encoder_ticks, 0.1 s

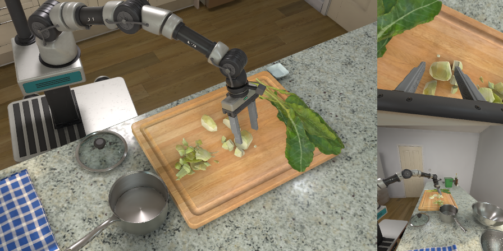R joints 41 66 -12 40 5 56 19, 550 -567 988, 14 -31 -94, -90 -43 0, 75. Torso joints 254. Camera 51 -1300 2069, 23 59 -77, 94 -35 1
2509,2794,1912,2507,2101,2685,2262,75,254

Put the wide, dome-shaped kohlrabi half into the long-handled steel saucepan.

2506,2806,1911,2504,2101,2675,2267,75,254
